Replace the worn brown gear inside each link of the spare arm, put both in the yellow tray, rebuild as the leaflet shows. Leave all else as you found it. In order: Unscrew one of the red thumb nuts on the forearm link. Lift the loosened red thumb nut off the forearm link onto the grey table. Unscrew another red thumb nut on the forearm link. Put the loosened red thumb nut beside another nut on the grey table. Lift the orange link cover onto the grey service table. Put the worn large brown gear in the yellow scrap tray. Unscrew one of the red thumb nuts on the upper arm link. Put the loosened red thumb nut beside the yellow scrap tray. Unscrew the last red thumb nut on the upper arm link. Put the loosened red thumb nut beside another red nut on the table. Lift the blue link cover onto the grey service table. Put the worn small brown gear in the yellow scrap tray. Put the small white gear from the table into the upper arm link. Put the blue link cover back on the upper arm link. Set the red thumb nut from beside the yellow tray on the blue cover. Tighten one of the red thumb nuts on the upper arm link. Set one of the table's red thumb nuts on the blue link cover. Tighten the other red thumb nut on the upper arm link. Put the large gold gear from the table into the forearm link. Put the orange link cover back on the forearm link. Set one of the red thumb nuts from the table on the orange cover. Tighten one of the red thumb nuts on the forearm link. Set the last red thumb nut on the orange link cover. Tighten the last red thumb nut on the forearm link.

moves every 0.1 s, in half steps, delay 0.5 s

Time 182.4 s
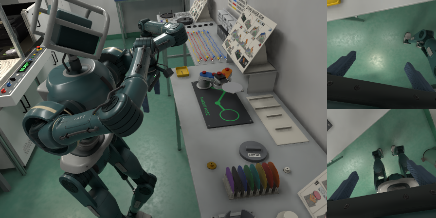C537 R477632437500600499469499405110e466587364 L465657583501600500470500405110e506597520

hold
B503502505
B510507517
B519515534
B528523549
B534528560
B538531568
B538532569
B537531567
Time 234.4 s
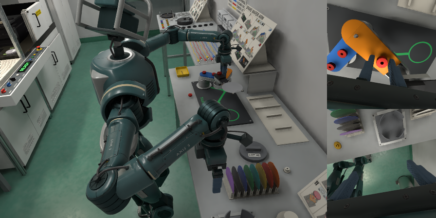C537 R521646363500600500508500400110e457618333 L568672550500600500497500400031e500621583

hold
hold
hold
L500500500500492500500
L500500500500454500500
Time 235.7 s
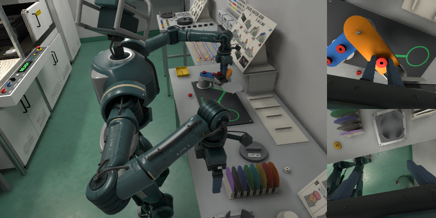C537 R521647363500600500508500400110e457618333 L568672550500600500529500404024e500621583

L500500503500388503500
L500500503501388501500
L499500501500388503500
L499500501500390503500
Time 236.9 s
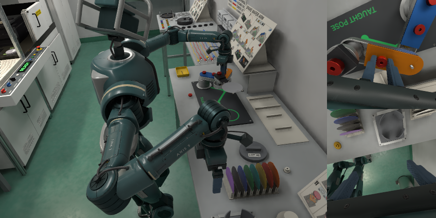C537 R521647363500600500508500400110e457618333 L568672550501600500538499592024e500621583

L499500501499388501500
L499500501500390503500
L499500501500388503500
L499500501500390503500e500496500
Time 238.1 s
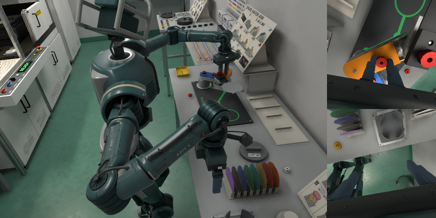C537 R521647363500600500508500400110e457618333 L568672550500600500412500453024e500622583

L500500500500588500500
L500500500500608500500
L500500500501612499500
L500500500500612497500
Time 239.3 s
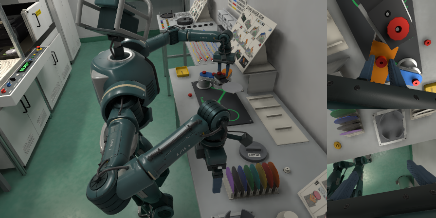C537 R521647363500600500508500400110e457619333 L568672551500600500411500545031e500621583

L500500500499604499500
L500500500499568499500
L500500500500524500500
hold
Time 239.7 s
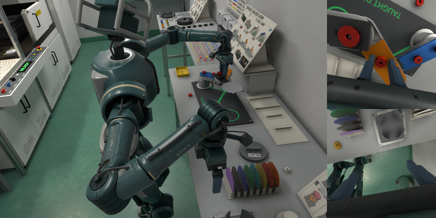C537 R521647363500600500508500400110e457619333 L568672551500600500482500598031e500621583

L500500500500500500479
hold
hold
hold
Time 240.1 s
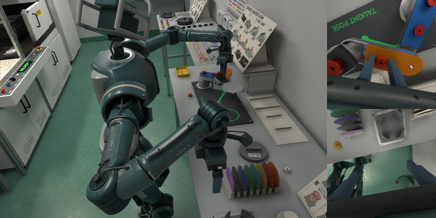C537 R521647363500600500508500400110e457619333 L568672551500600500550500587031e500622583

L500500500500492500500
L500500500500454500500
L500500500501412501500
L500498500501390501500
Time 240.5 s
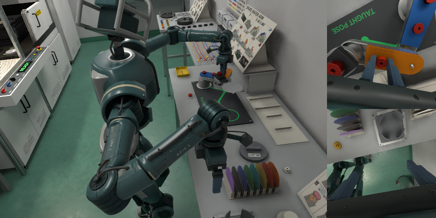C537 R521647363500600500508500400110e457619333 L568672550500600500552500586025e500622583

L501498501501386501500e500492500
L501498501501388501500
L501498501501388501500
L500496503501386501500
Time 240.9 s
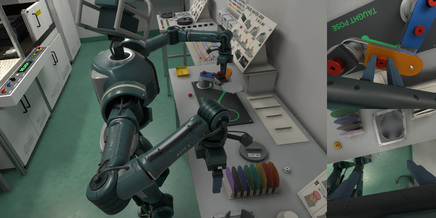C537 R521647363500600500508500400110e457619333 L568672550500600500540500592024e500622583

L500496503501388501500
L500496503500388503500
L500496503500388503500
L500494503501386501500
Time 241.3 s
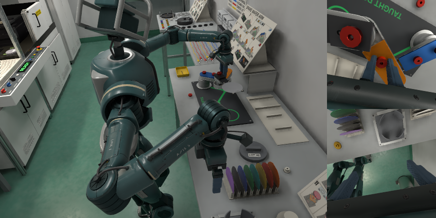C537 R521646363500600500508500400110e457618333 L568672550500600500470500596024e500621583

L500494503501386501500
L500494503500386503500
L499498501500394503500
L499500501501434501500e499492501
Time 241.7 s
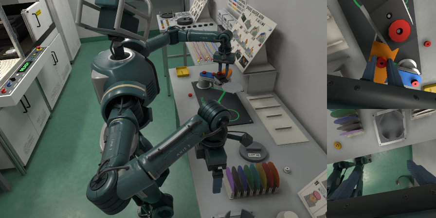C537 R521647363500600500508500400110e457618333 L568672550500600500406500534023e500622583

hold
hold
L499500501500500500500
hold
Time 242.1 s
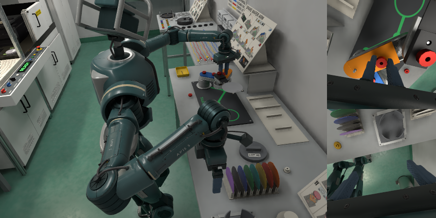C537 R521647363500600500508500400110e457618333 L568671550500600500412500453023e500622583

hold
L499482501500506500500
L493464501500514500500
L467450499500540500500
L441452495500566500500
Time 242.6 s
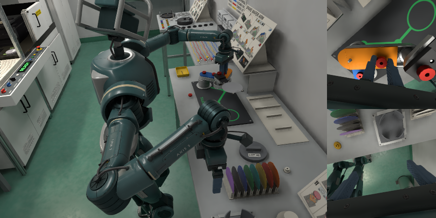C537 R521647363500600500508500400110e457619333 L568671550500600500430500429023e500621583

L412476495500580500500
L394508494500584500500
L388532494500580500500
L392544492499572501500
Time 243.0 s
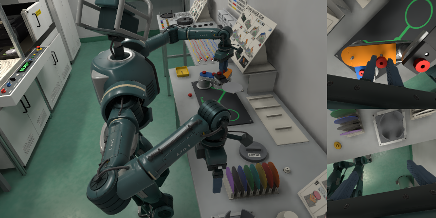C537 R521647363500600500508500400110e457619333 L567667551500600500427500432023e500620583

L398560492500574503500
L411574494500576500500
L429592495500578500500
L450602496499576501500
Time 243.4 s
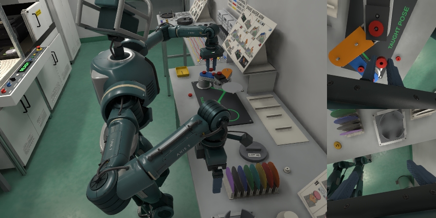C537 R521647363500600500508500400110e457619333 L548663549501600500401501487023e488619591

L469612497499574501500e486518503
L486610500500566500500
L496596499500550497500
L499578499499532499500
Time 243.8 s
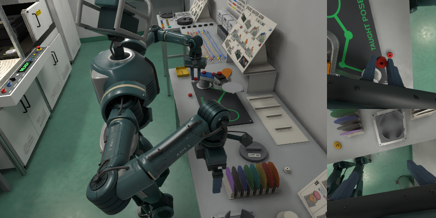C537 R521647363500600500508500400110e457619333 L527677548500600500409500541023e473622599

L500550500500516500500
L500526500
L500510500
hold
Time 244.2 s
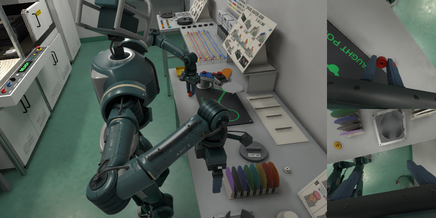C537 R521646363500600500508500400110e457618333 L522697548499600500436499577023e470627599

hold
L501500501500500500511
hold
L500500500
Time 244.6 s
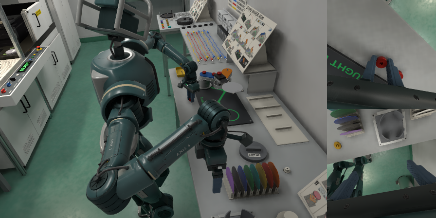C537 R521647363500600500508500400110e457618333 L522710547499600500449499586023e472631598

hold
L500492500
L500476500
L503448500499496499535
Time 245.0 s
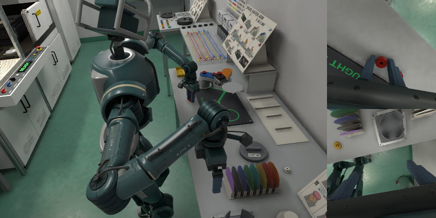C537 R521647363500600500508500400110e457618333 L522710548499600500449499586033e472631598

L504418501500490500500
L510400504500486500500
L516392507500484500500
L521390507500484500500
L526392508501482501500
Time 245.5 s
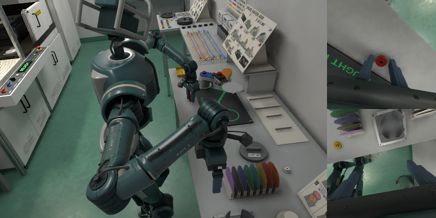C537 R521647363500600500508500400110e457618333 L522708548499600500449500586034e471630598

L537396511501482501500e528468494
L552404512499482501500
L571422516499480501500
L589444518500478500500
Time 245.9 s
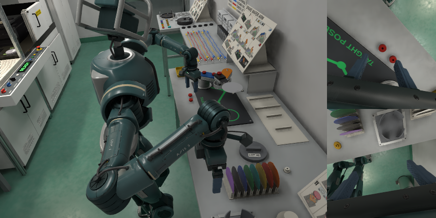C537 R521647363500600500508500400110e457618333 L524687548500600500441500581064e469625600

L603472518500478500500
L612496518500480500500
L612512518501482499500
L609524518501480499500
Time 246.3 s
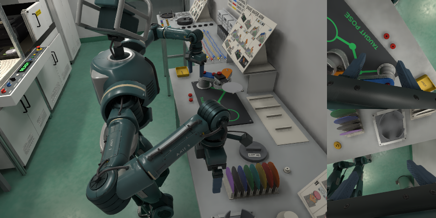C537 R521647363500600500508500400110e457618333 L532665551500600500431500572069e474619598

L588528514501484499500
L558530509501490499500
L530524507501494499500
L510512504501498499500
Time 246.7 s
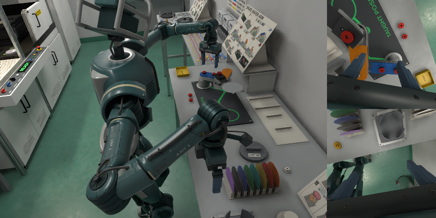C537 R521647363500600500508500400110e457618333 L552657554499600499421500561069e488617592

hold
hold
L501520499501498499500
L501540499
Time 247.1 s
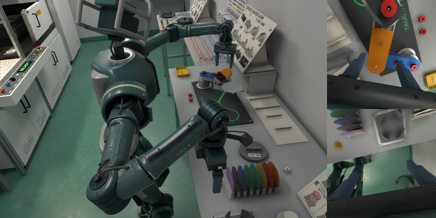C537 R521647363500600500508500400110e457618333 L570661557499600499415500552069e500618582

L500550500
L501546501
L500532500
L500516500500500500471
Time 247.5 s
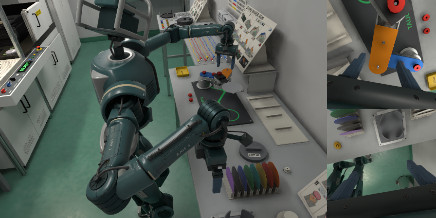C537 R521647363500600500508500400110e457618333 L572663557499600500414500551069e501619582

hold
hold
hold
hold
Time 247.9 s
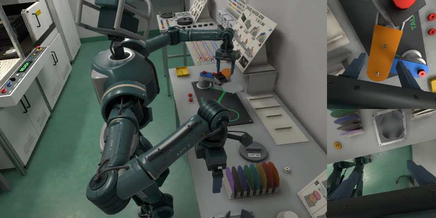C537 R521647363500600500508500400110e457618333 L572673557500600500413500550069e501622582

hold
L500498500
L500488500
L500474500
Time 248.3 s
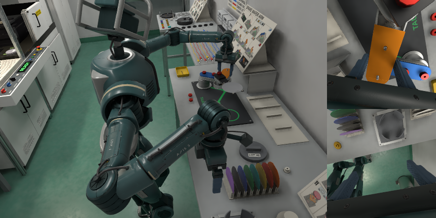C537 R521647363500600500508500400110e457618333 L572675557500600500413500550056e501623582

L501462501
L503454506
L500440506
Re500502500 L493430501500504500500e497466503
L474436486500528500500
